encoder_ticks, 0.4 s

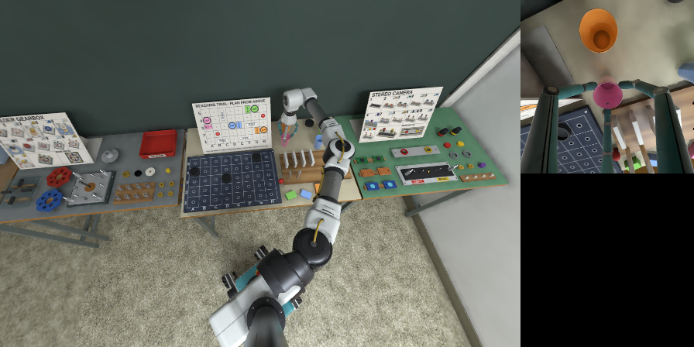R joints 83 64 -82 48 -93 87 -27, 580 -609 70, 0 1 -100, -99 -17 0, 48, tips 0 -29 199, 27 16 200, -27 16 200. Torso joints 344. Base. Head -36 62. Camera 65 -50 1030, 38 -27 -89, -59 -81 0
2997,2779,1111,2591,995,3036,1746,48,0,-29,199,27,16,200,-27,16,200,344,0,0,2048,1637,2754

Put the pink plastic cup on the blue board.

3033,2791,1116,2639,983,3077,1782,33,0,-18,197,12,7,196,-12,7,196,344,0,0,2048,1639,2754
